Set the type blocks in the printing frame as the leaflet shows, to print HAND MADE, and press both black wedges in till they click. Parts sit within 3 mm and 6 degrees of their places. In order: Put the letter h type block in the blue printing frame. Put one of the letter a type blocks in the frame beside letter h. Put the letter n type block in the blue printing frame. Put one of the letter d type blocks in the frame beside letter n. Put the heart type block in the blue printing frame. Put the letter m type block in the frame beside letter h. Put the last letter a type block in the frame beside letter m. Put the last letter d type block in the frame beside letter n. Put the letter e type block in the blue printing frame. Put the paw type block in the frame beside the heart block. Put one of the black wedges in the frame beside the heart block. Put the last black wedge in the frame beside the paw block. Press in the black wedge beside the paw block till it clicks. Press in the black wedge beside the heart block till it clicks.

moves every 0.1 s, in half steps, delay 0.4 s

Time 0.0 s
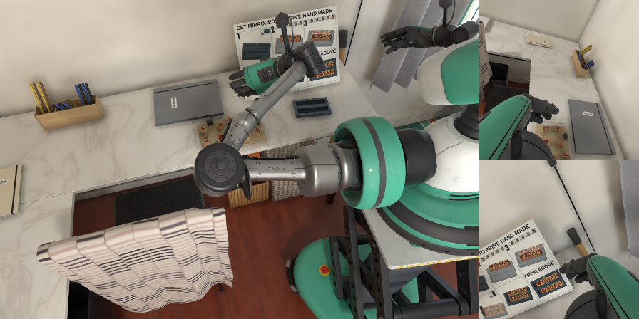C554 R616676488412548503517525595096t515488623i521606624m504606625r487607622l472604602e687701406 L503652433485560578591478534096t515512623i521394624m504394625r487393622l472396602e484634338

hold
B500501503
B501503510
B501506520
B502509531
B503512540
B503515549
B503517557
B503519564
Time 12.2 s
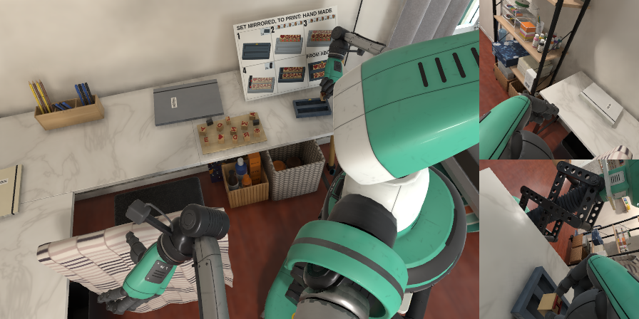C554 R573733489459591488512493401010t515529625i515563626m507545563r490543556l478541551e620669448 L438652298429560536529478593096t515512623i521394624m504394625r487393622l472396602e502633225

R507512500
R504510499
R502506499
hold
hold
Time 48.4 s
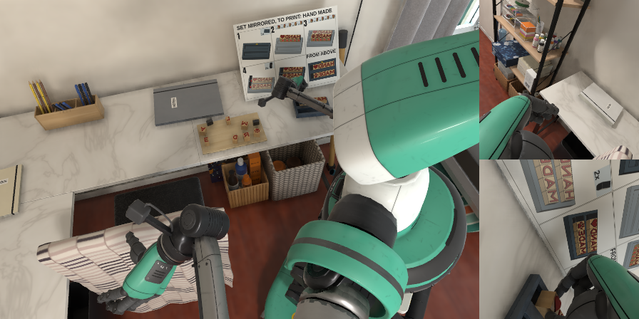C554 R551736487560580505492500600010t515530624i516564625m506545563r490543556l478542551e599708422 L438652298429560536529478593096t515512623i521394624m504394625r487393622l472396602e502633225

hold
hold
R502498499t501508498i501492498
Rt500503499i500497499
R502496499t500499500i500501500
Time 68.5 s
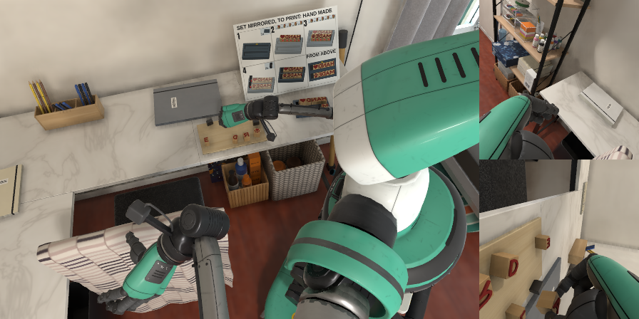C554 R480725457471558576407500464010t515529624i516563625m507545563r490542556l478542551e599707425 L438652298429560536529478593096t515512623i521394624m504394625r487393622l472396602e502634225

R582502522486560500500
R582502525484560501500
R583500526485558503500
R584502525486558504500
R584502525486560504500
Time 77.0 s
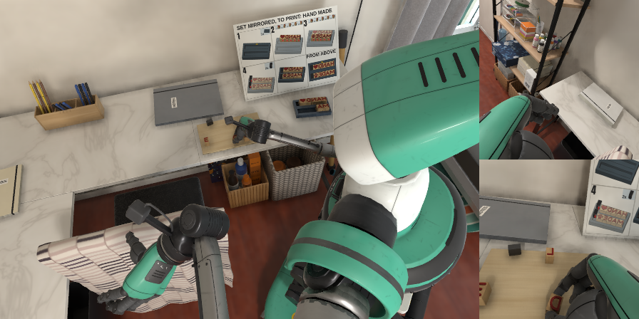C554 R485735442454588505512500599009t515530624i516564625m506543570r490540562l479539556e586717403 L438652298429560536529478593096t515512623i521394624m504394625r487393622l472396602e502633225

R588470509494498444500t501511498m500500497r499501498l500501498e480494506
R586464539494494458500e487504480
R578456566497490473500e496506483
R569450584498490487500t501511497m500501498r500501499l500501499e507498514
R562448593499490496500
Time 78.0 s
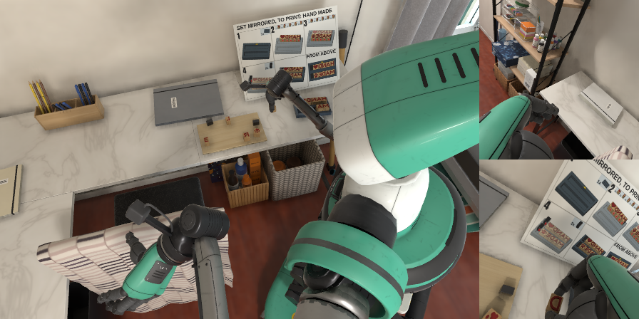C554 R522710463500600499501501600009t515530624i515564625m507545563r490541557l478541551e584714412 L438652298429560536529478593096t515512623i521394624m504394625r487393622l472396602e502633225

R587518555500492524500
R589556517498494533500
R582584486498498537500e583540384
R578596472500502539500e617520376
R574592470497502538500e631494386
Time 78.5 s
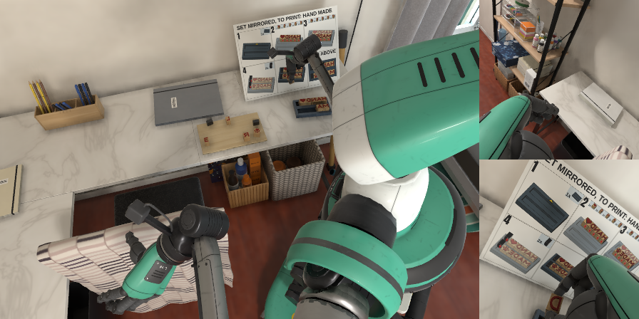C554 R541704485491600498491501600009t515530624i515564625m507545563r490542556l478541551e592712417 L438652298429560536529478593096t515512623i521394624m504394625r487393622l472396602e502633225

R561576476497500531500e612476413
R544558483498500523500e582472440
R523530492499502513500e544482468
R507510496e515494490
Re502500499
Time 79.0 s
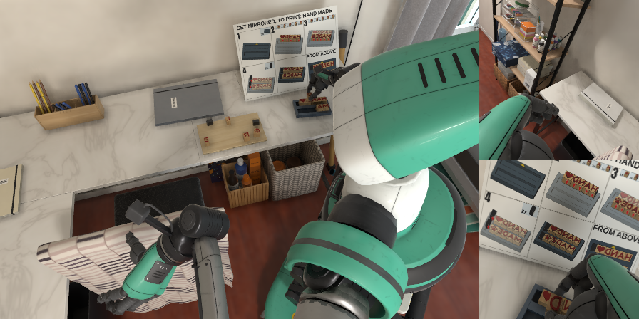C554 R560726479459591496490500599009t515530624i515564625m507545563r490542556l478541551e620715388 L438652297429560536529478593096t515512623i521394624m504394625r487393622l472396602e502633225

hold
R501500502
R499504503e505496504
R499510503e514492507
R499520503501500497500e523486506
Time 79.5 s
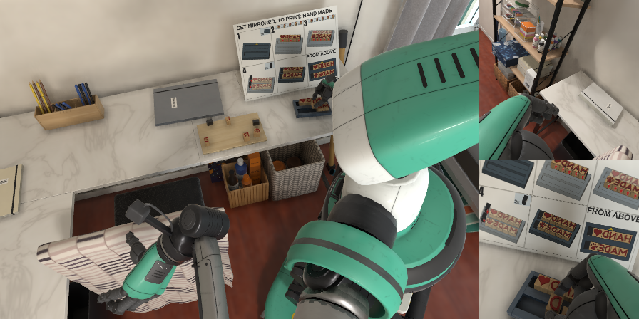C554 R563730478453588496491500600009t515530624i515564625m507545563r490542556l478541551e626712384 L438652298429560536529478593096t515512623i521394624m504394625r487393622l472396602e502634225

R500526500e528484505
R503522501e527484504
R504518499e521488503
R504512499e512492499
R506510501
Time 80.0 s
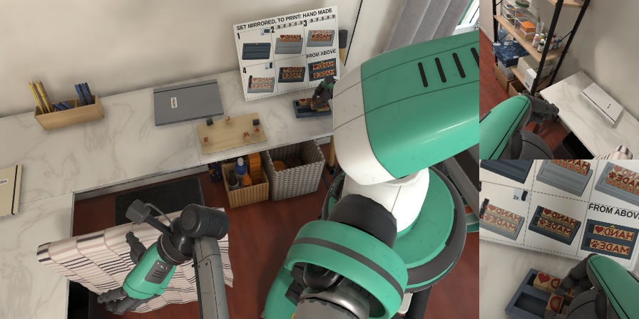C554 R563734478455589496491500600009t515530624i515564625m507545563r490542556l478541551e630710385 L438652298429560536529478593096t515512623i521394624m504394625r487393622l472396602e502633225

R504510499
R503508501
hold
hold
R502500499t501508498i501491498r500501500
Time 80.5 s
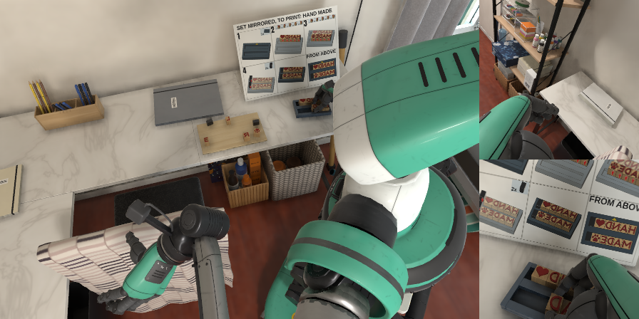C554 R564737478454589496491500600009t516530624i515564625m507545563r490542556l478541551e633708385 L438652298429560536529478593096t515512623i521394624m504394625r487393622l472396602e502633225

R501498497t500503499i500497499
R501496497t500499500i500501500r500499500
R501496497t500498500r500499500
R501492497t500498500i500501500
R499484498t500497500i500502500
R492464498t500496500i500503500
R476448497501500497500
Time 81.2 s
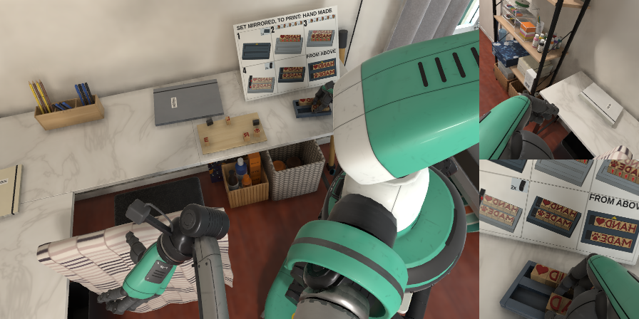C554 R564737478455589496491500600011t515529624i515566626m507545563r490542556l478541551e633708385 L438652298429560536529478593096t515512623i521394624m504394625r487393622l472396602e502633225

R438458491501498490500m500499504r500500503l500499501
R400474483500498486500m500498507r500499504l500498505
R381484477502498484500m500499508
R381490469502498484500m500500506r500499506
R385494462503496486500m500501504l501500502
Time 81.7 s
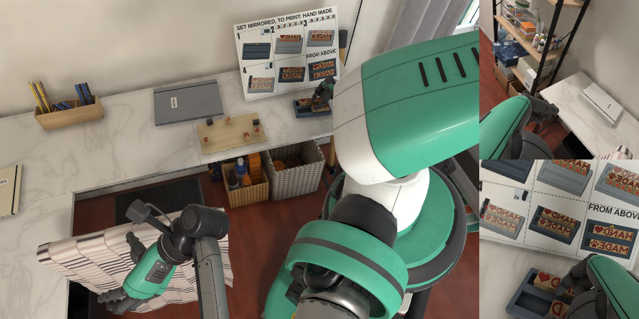C554 R560729477456590496491500600017t515525624i515569626m507545563r490542556l478541551e631709390 L438652298429560536529478593096t515512623i521394624m504394625r487393622l472396602e502633225

R386496456502496489500r500500504
R387498453501498490500m499500502l500500502
R388498452501498490500r500500501l500500502
R388498452501496490500
R387500453502496492500
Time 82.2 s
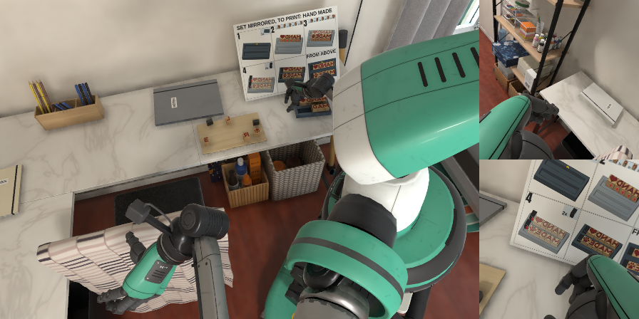C554 R529726469469595496488500599017t515524624i515570626m507543573r490540564l479539557e612714405 L438652298429560536529478593096t515512623i521394624m504394625r487393622l472396602e502633225

R387500453502496492500l500500501
R387500450502496489500e395484505
R384502450503496483500e394468521
R384506453504494478500e390448533
R390512458505492468500e384428535
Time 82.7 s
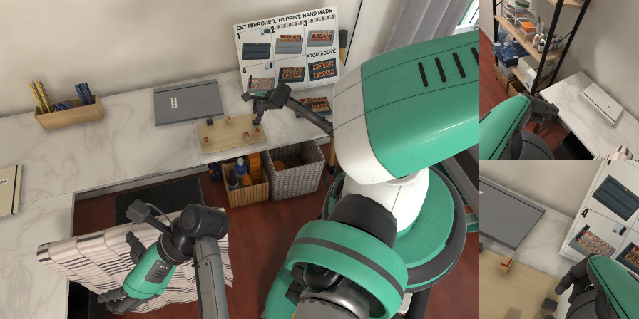C554 R499727457478597497485500599017t515524624i515570626m506543574r490540566l479539559e585714410 L438652298429560536529478593096t515512623i521394624m504394625r487393622l472396602e502633225

R395516462506492462500e374416510
R412516470507492464500e386422480
R434514474506492469500
R463510484504494481500
hold
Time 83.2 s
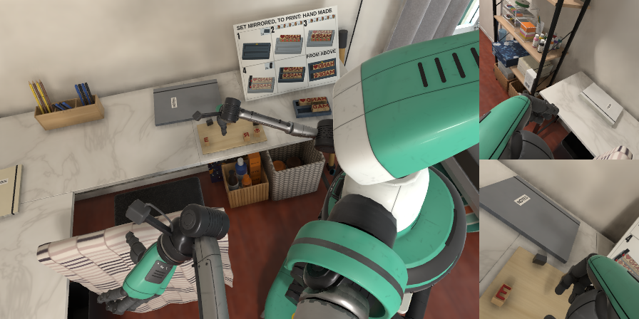C554 R469729444501600500480500598017t515524624i515570626m506543574r490540566l478539560e553699416 L438652298429560536529478593096t515512623i521394624m504394625r487393622l472396602e502634225

hold
hold
hold
hold
hold
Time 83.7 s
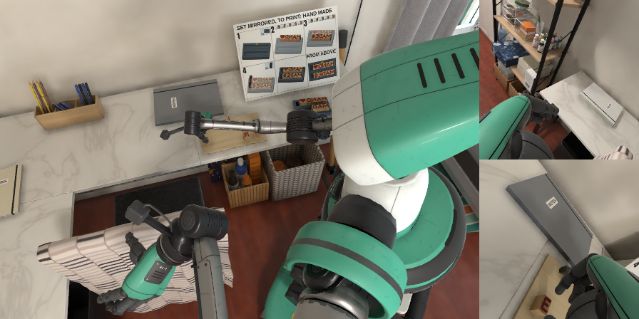C554 R457731440521598505475500597017t515524624i515570626m506543574r490540566l478539560e539688411 L438652297429560536529478593096t515512623i521394624m504394625r487393622l472396602e502634225

R501500497
hold
hold
hold
R501508502
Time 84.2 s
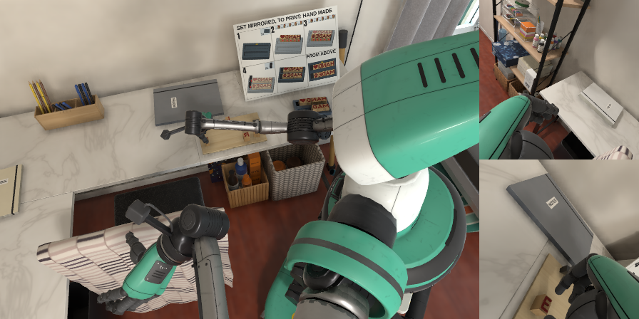C554 R457731440520598505475500597017t515524624i515570626m506543574r490540566l478539560e539689411 L438652298429560536529478593096t515512623i521394624m504394625r487393622l472396602e502634225

R501518504500502500500
R501522504
R500520500
R502518499
R500514500
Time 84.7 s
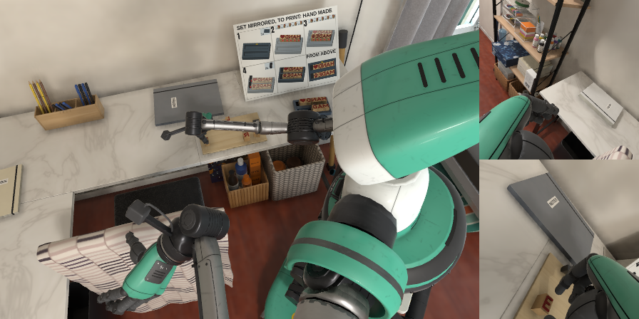C554 R457733440520598505476500597017t515524624i515570626m506543574r490540566l478539560e539689410 L438652298429560536529478593096t515512623i521394624m504394625r487393622l472396602e502634225

R500508500
hold
hold
hold
hold
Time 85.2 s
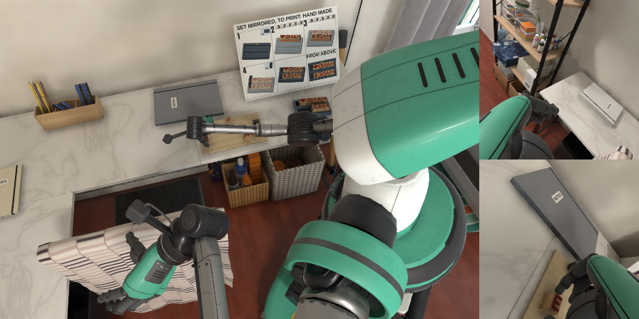C554 R457738440520598505476500597017t515524624i515570626m506543574r490540566l478539560e539689409 L438652298429560536529478593096t515512623i521394624m504394625r487393622l472396602e502634225

R501498502
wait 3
Rt500504500i500493499
hold
Rt499504500i500494500
Rt499504500i500496500
Rt500502499i500498499
Rt501506498i501494498m500501498r500500499l501500498
Rt502510497i502490497m500500497r500500497
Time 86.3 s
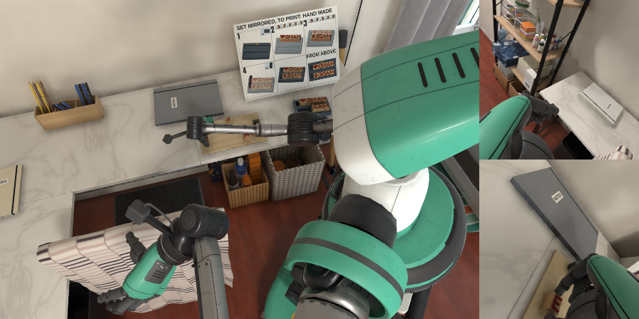C554 R457738441520598505476500597012t515527624i515565625m506543574r490540566l478539560e540690410 L438652298429560536529478593096t515512623i521394624m504394625r487393622l472396602e502634225

Rm500500497l501500497
R503484501t501510498i501490497m500500497r500500497
R503454501m500500497r500500497l500500498
R514442507500486500500m500500497l500500498
R539450515500466500500m500500497r500500497l500500498
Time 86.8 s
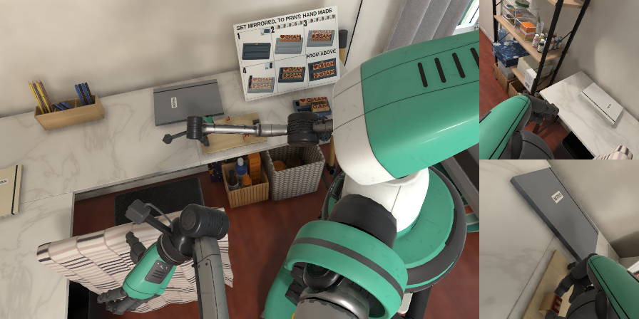C554 R457738441520598505476500597010t515529624i516563625m506544572r491540564l479539558e540690410 L438652298429560536529478593096t515512623i521394624m504394625r487393622l472396602e502634225

R561468522500450500500
R570482525500442500500m500500497r499501497l500501498e605540567
R572492524499440498500
R572496524499440498500m500500497l500501498
R572498524499440498500
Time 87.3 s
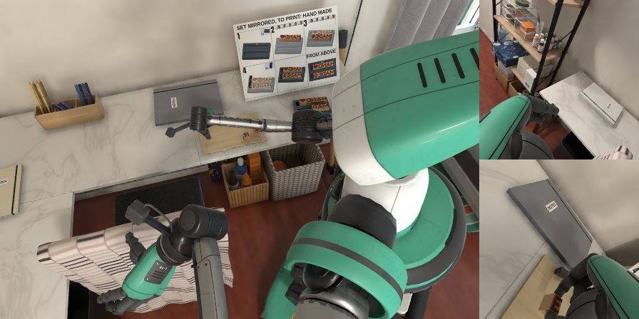C554 R463727443519598508460500592010t515529624i515563625m506544567r491540560l479539554e551696418 L437652297429560536529478593096t515512623i521394624m504394625r487393622l472396602e502634225

R572498524499440498500m500501498r500501499l500501498
R571498527499440498500
R571500527497440499500
R571500527498440501500r500502499
R573500526498442501500
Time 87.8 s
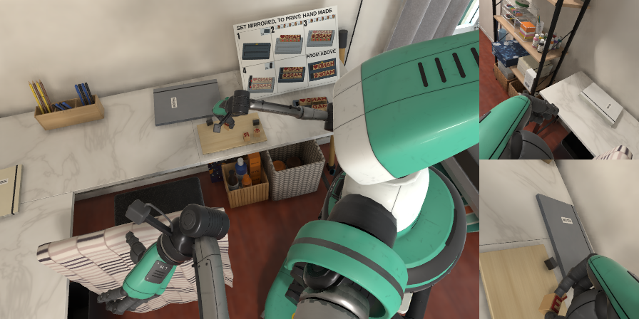C554 R482725449512598518418500557010t515529624i515563625m506544564r490541557l478541552e581699433 L438652298429560536529478593096t515512623i521394624m504394625r487393622l472396602e502633225

R573498526499442498500
R571498527499440498500
R569498528497440499500
R569500528497440499500
R571500530497440499500
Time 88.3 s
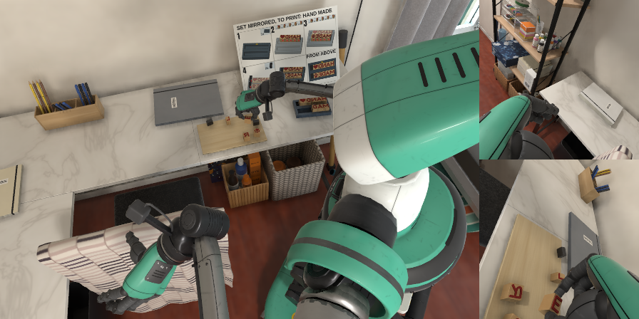C554 R501725456501598521400500505010t515529624i515563625m506545563r490543556l478542551e610687443 L438652298429560536529478593096t515512623i521394624m504394625r487393622l472396602e502633225

R571498530498442501500
R571498530498442501500
R571500530499440498500
R571502530499440498500
R571504530499440498500
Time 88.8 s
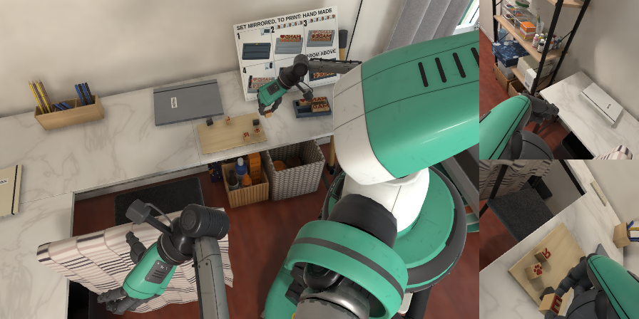C554 R519725463490598519413501451010t515529624i515563625m506545563r490543556l478542551e625670446 L438652298429560536529478593096t515512623i521394624m504394625r487393622l472396602e502633225

R572508529499442498500
R572512529499442498500
R572516529498442497500
R571516530498442497500
R561516526499448498500
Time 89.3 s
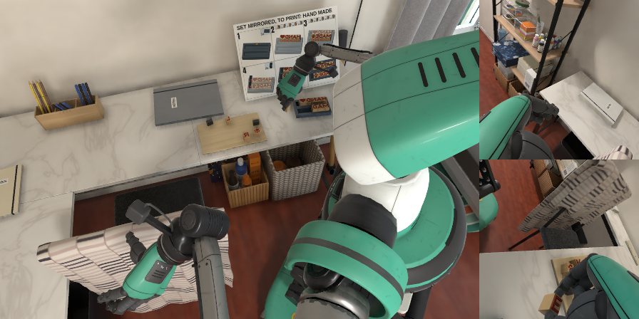C554 R538725470481598511452500412010t515529624i515563625m506545563r490543556l478542551e625670445 L438652298429560536529478593096t515512623i521394624m504394625r487393622l472396602e502633225

R549514520501460497500
R532508512501474497500
R516504506
hold
hold
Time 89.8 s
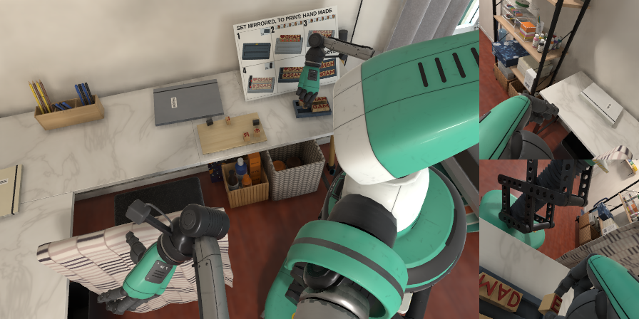C554 R555729476478598499501500400010t515529624i515563625m506545563r490543556l478542551e621670447 L438652298429560536529478593096t515512623i521394624m504394625r487393622l472396602e502633225

hold
R494504499498496501500
R491512497
R494520499499498503500
R500524500
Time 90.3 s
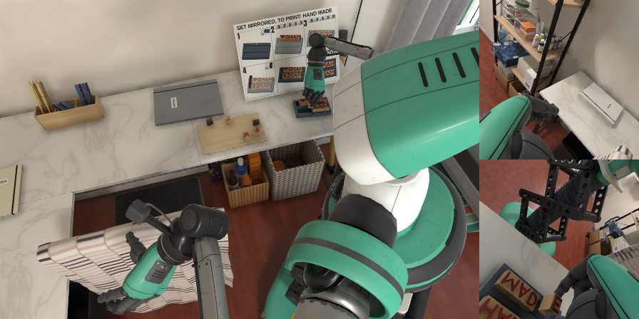C554 R558730478479598498509500400010t515529624i515563625m506545563r490543556l478542551e621670448 L438652298429560536529478593096t515512623i521394624m504394625r487393622l472396602e502633225

R503522501
R503518501
R506514501
R507510500
R506510498
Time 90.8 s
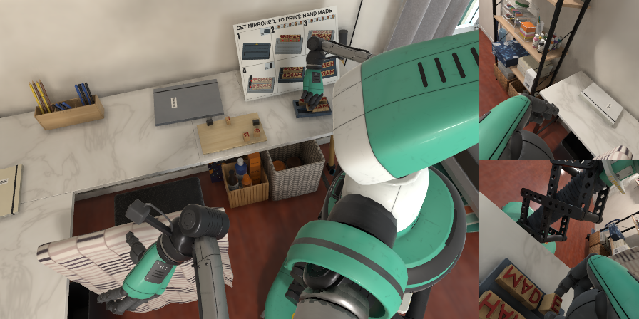C554 R557735477478597496512499401010t515529624i515563625m506545563r490543556l478542551e619673447 L438652298429560536529478593096t515512623i521394624m504394625r487393622l472396602e502633225

R502508499
R502504499
hold
hold
Rt501509498i501494498
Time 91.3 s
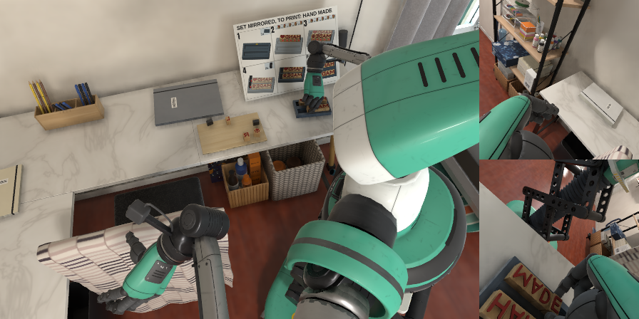C554 R558738477478597497511499401010t515528624i515562625m506545563r490543556l478542551e619674447 L438652298429560536529478593096t515512623i521394624m504394625r487393622l472396602e502633225

R501498497t500503499i500498499
R502496496t500499500i500501500
R501494494t500499500i500501500
R501492497t500499500i500502500
R497486499t500499500i500503500
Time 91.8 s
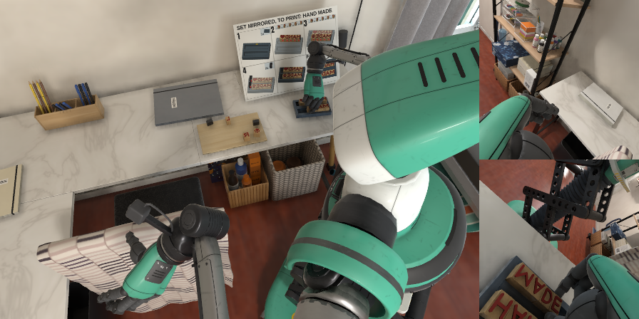C554 R558738477478597497511499401011t515528624i515563625m506545563r490543556l478542551e619674447 L438652298429560536529478593096t515512623i521394624m504394625r487393622l472396602e502633225

R491464501t500499500
R478446500499502503500
R443454495499506510500i500502501m500499504r500499502l500499501
R406474486498512518500m500499506r500498506l501498505
R394490465498516526500i500502500m500500506r500499504l500499504e479530495
